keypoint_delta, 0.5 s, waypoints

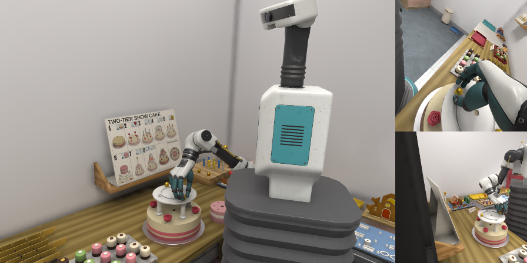R -33 515 1032, 5 98 -17, -59 -10 -80, 23, tips 15 28 124, 24 66 125, 6 66 125, -10 40 66, -21 39 58. Base. Camera 691, 1 25 97, 100 -4 0

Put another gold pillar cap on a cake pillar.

R496472505519498510496500494t500493500i500507500m500507500r500500500l500500500 B500500500
